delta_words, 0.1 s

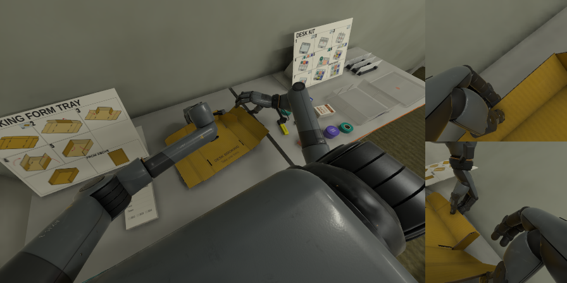R 145 543 529, -62 77 17, -74 -64 19, 54, tips 16 10 123, 27 81 125, 6 81 124, -16 81 121. L -80 571 466, -4 100 7, 46 8 -88, 0, tips 18 -42 121, 24 -55 125, 6 -54 124, -13 -53 120. Base. Head -28 58. Camera 619, 0 85 53, 100 0 0

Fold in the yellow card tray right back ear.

R left 14 up 16 near 7 tipaway 0 close 3t501503500i500500500m500500500r500500500 L left 1 down 15 near 2 tipnear 1 ccw 1t504469483i498524488m500510495r500504498 B500500500
